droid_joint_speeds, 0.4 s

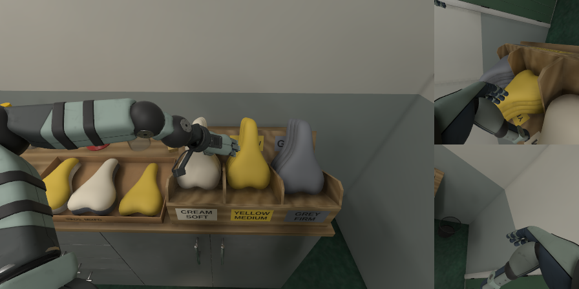R joints 167 -11 -57 96 -43 -39 15, 446 -411 1341, 0 -1 -100, 91 -42 1, 81, tips 13 -10 103, 18 89 104, 3 90 105, -11 90 102. L joints 137 55 53 120 39 5 -105, 528 193 1140, 54 23 -81, -37 93 1, 71, tips 12 2 105, 18 -81 105, 3 -81 105, -10 -82 102. Torso joints 806. Base. Head 23 41. Camera 132 34 1547, 69 29 -66, 39 -92 0

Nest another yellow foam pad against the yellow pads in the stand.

[0.00, 0.00, 0.00, 0.00, 0.00, 0.00, 0.00, 0.00, 0.000, 0.000, 0.000, 0.000, 0.000, 0.000, 0.000, 0.000, 0.000, 0.000, 0.000, 0.000, 0.30, 0.70, -0.26, -0.13, 0.31, -0.56, -0.55, 0.12, 0.000, 0.000, 0.000, 0.000, 0.000, 0.000, 0.000, 0.000, 0.000, 0.000, 0.000, 0.000, 0.000, 0.000, 0.000, 0.000, 0.00, 0.00]
